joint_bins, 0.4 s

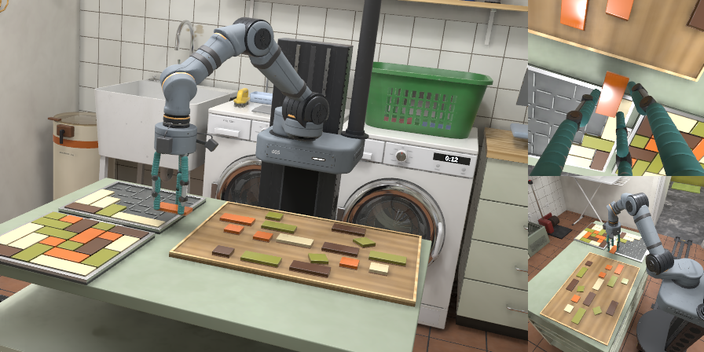R joints -23 56 41 87 -16 61 -20, 557 -165 63, 0 0 -100, 49 87 0, 58. Torso joints 704. Camera 1891 456 573, -92 -27 -27, -31 95 9

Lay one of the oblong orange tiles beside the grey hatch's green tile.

164 117 144 106 126 137 102 98 128
